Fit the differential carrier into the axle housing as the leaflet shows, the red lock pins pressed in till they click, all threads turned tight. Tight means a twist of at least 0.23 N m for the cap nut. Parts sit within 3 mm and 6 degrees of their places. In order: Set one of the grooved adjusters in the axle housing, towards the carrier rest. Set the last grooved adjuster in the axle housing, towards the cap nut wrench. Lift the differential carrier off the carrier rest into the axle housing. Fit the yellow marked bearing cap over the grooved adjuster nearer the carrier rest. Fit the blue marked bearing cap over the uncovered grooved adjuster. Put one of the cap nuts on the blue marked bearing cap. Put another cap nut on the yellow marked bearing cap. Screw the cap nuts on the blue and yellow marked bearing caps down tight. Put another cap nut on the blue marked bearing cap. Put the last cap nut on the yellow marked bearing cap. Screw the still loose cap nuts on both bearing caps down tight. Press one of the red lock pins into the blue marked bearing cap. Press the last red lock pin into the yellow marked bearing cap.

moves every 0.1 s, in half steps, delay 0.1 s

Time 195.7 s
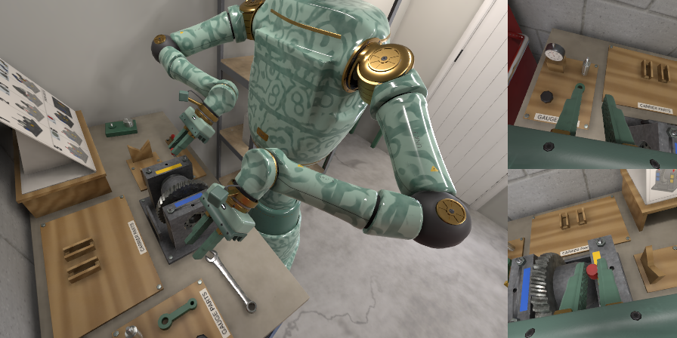C543 R454618376438565455441499581014e435573450 L478616306441569459443500582027e578574302

R567498383498478500500
R561512392498480500500
R554528407498482500500
R541534431498484500500
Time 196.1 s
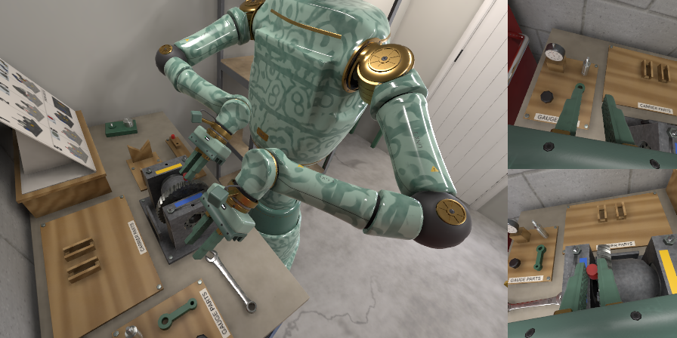C543 R467621353445565447430499572014e445574432 L478616305441569459443500582027e578574302

R526532452498488500500
R511522478
R501510494
R498502502
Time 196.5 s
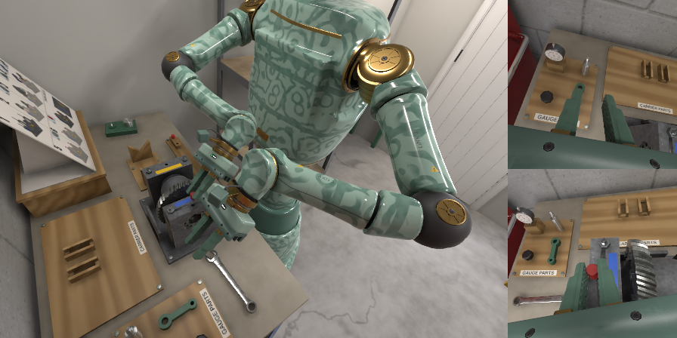C543 R470625347448564444427500568014e449575428 L478616305441569459443500582027e578574302

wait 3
R500500502
hold
R500500502
hold
hold
R500500500
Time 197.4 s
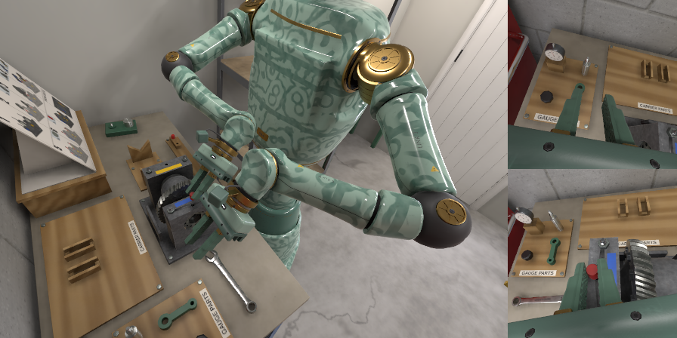C543 R470625347448564444427500568014e448575428 L478616305441569459443500582027e578574302

R498504500
R496506497500498500500
R496508497
R496510499
R500510500
